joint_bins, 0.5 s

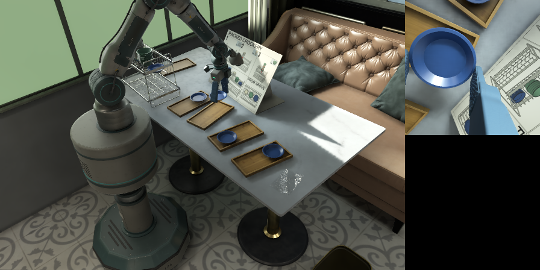R joints 13 33 111 9 27 54, 568 -103 835, 17 4 -99, 95 27 17, 87. Torso joints 120. Base. Camera -389 -1217 1717, 46 64 -62, 78 -63 -7

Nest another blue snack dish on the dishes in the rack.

107 86 134 119 173 98 229 128 128 128 128
